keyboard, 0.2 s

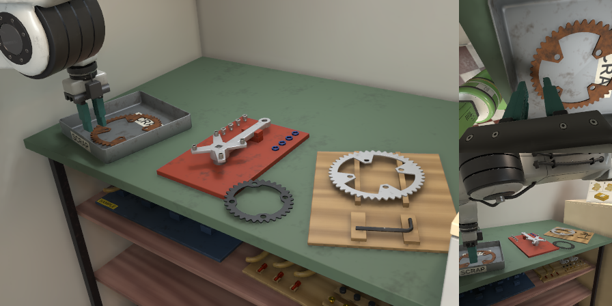R -377 523 1146, 0 100 -2, 71 2 70, 28. Base. Camera 575, -4 48 87, 100 9 0

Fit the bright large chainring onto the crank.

> d19 r24 s7 q8
